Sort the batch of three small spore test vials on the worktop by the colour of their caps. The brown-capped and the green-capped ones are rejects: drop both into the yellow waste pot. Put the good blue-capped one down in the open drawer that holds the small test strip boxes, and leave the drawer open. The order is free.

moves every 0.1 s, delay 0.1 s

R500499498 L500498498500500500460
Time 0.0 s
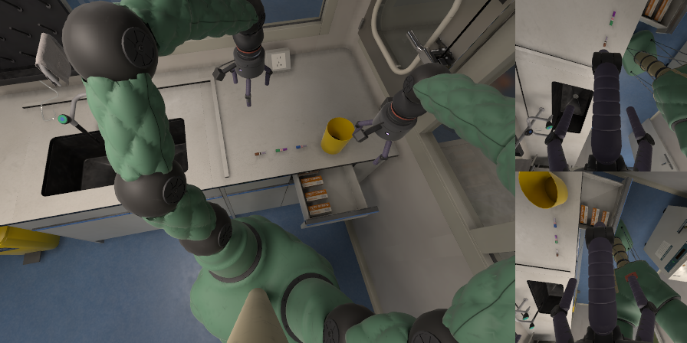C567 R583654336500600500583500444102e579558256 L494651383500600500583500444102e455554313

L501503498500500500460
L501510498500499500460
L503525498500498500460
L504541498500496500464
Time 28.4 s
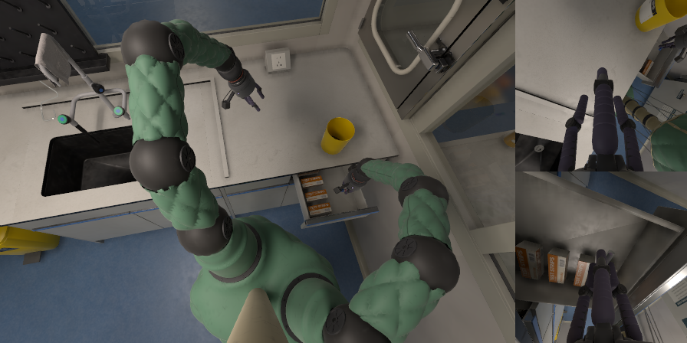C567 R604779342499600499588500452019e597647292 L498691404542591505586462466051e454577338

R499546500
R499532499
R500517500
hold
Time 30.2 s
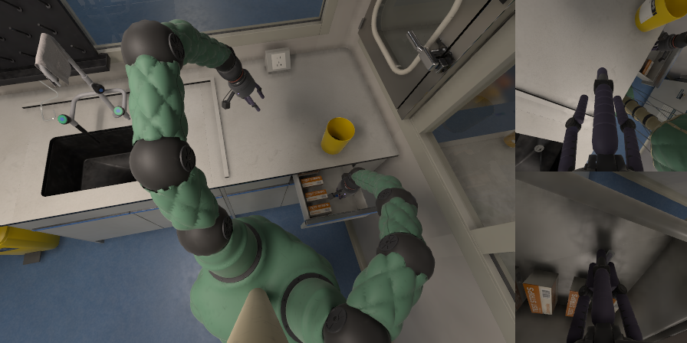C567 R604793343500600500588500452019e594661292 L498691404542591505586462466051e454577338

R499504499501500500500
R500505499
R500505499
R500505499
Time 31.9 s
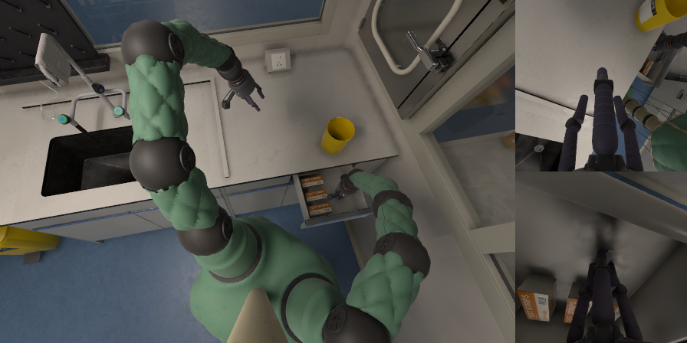C567 R604796343500600500588500452024e593665292 L498691404542591505586462466051e454577338

hold
R500499498
hold
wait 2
R500491499
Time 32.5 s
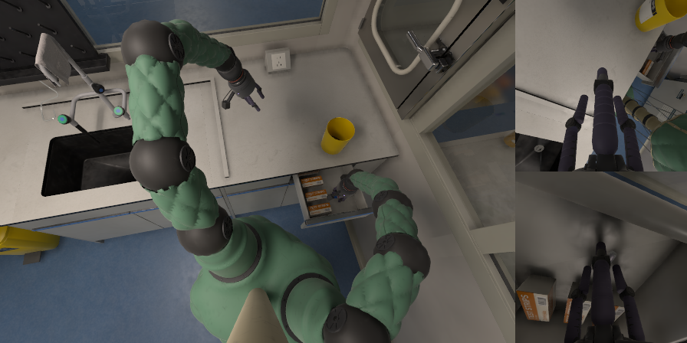C567 R604796343500600500588500452043e593665292 L498691404542591505586462466051e454577338

R500483499
R500467499
R501453499
R500442498
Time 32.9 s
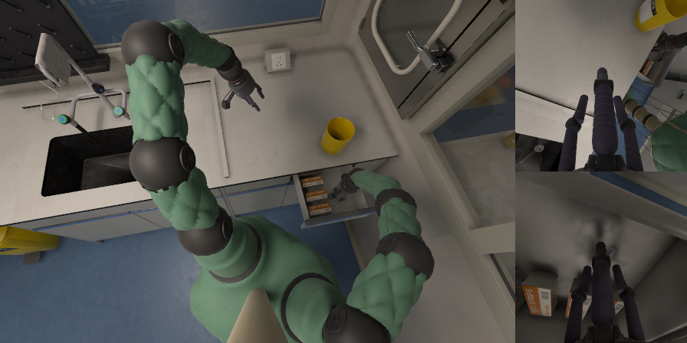C567 R604789343500600500588500452043e595656292 L498691404542591505586462466051e454577338

R500436499
R500434498
R500433498
R500432498
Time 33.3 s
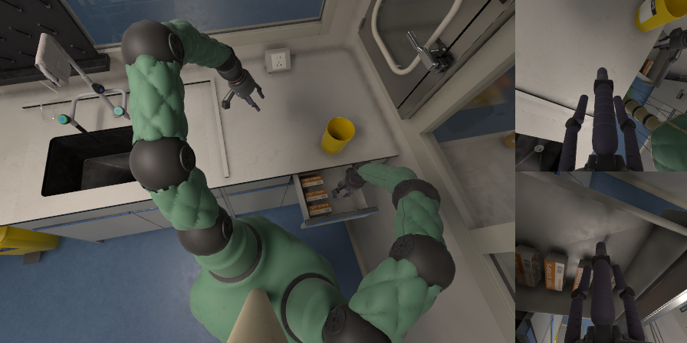C567 R604772343500600501588500452043e598637291 L498691404542591505586462466051e454577338

R500432498
R500432498
R499433498
R500437498
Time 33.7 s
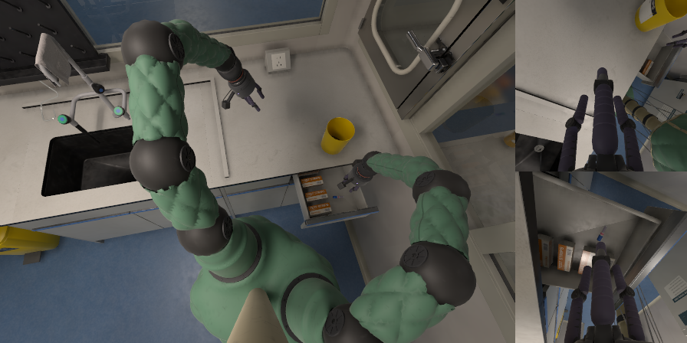C567 R604751343500600501588500452043e598618288 L498691404542591505586462466051e454577338

R500444499
R500456498
R500469499
R500481499
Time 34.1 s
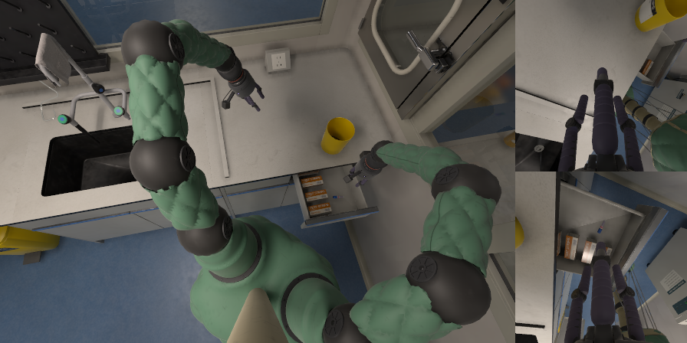C567 R604733343500600501588500452043e597606285 L498691404542591505586462466051e454577338

hold
R500495498500501500500
R500498498
hold
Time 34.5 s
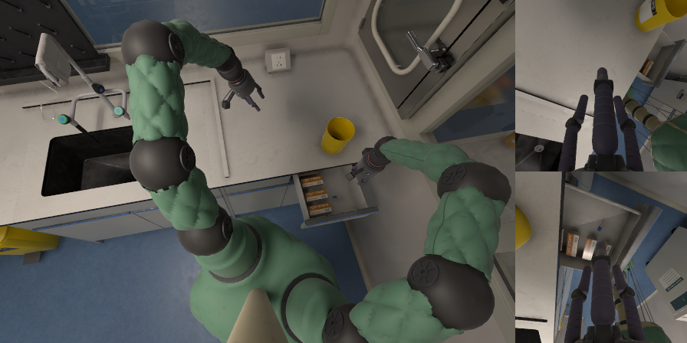C567 R604731343500600500587500451043e597604285 L498691404542591505586462466051e454577338

hold
hold
hold
hold
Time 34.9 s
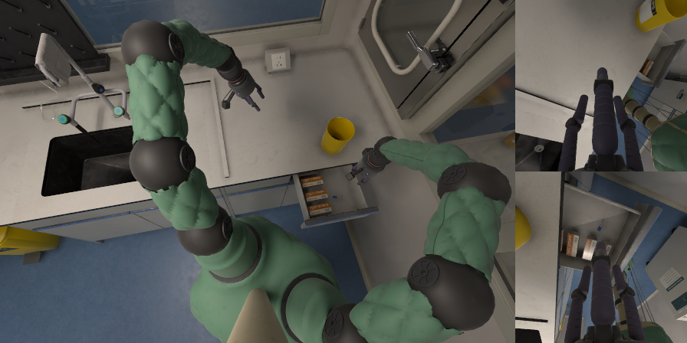C567 R604731343500600500587500451043e597604285 L498691404542591505586462466051e454577338

hold
hold
hold
hold
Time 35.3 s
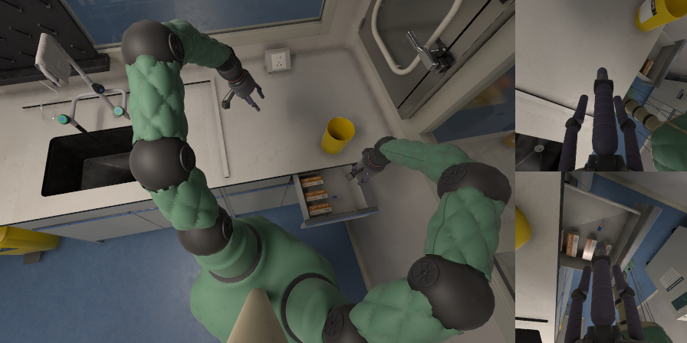C567 R604731343500600500587500451043e597604285 L498691404542591505586462466051e454577338

done
